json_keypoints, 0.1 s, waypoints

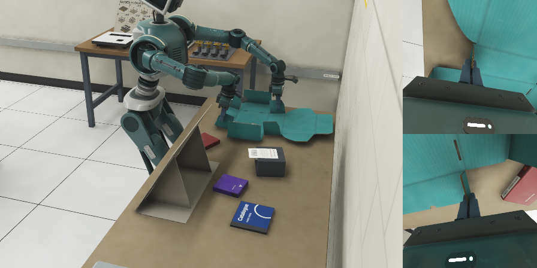R 371 -132 861, -18 -1 -98, 0 -100 1, 2. L 615 112 851, 10 1 -99, 0 -100 -1, 2. Base. Camera 740 -1987 1757, -22 86 -46, 97 25 1
{"right": {"points": [392.5, -131.3, 978.8, 371.1, -121.0, 860.6, 371.0, -143.2, 860.8]}, "left": {"points": [602.2, 111.1, 970.2, 614.7, 100.7, 850.8, 614.7, 122.8, 850.9]}, "base": [0.0, 0.0, 0.000]}

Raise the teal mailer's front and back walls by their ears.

{"right": {"points": [438.1, -131.0, 973.6, 386.3, -120.9, 865.4, 386.1, -140.9, 865.5]}, "left": {"points": [581.4, 113.0, 971.0, 608.6, 103.1, 854.1, 608.8, 123.5, 854.2]}, "base": [0.7, 0.2, 0.000]}
